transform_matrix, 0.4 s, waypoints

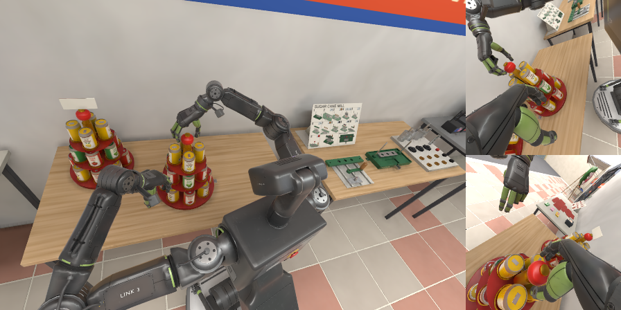R 498 83 352, 0 1 -100, 9 100 1, 64, tips 15 7 124, 24 86 126, 6 86 126, -10 42 60, -22 40 54. L 303 269 301, -1 0 -100, -50 87 0, 63, tips 15 -7 125, 24 -85 125, 7 -86 125, -10 -41 66, -21 -39 60. Base. Camera -124 352 972, 53 -46 -71, -50 -85 17
right matrix: -0.996 0.087 0.004 0.498 0.087 0.996 0.012 0.083 -0.003 0.012 -1.000 0.352; gripper: 0.064; thumb: 0.015 0.007 0.124; index: 0.024 0.086 0.126; middle: 0.006 0.086 0.126; ring: -0.010 0.042 0.060; little: -0.022 0.040 0.054
left matrix: -0.868 -0.497 -0.007 0.303 -0.497 0.868 -0.002 0.269 0.007 0.002 -1.000 0.301; gripper: 0.063; thumb: 0.015 -0.007 0.125; index: 0.024 -0.085 0.125; middle: 0.007 -0.086 0.125; ring: -0.010 -0.041 0.066; little: -0.021 -0.039 0.060
base: 0.000 0.000 0.000

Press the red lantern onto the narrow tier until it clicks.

right matrix: -0.996 0.087 0.004 0.498 0.087 0.996 0.011 0.082 -0.003 0.011 -1.000 0.358; index: 0.024 0.087 0.126; middle: 0.006 0.087 0.126; ring: -0.010 0.041 0.065; little: -0.022 0.040 0.058
left matrix: -0.868 -0.497 -0.006 0.303 -0.497 0.868 -0.002 0.269 0.006 0.002 -1.000 0.301; index: 0.024 -0.086 0.125
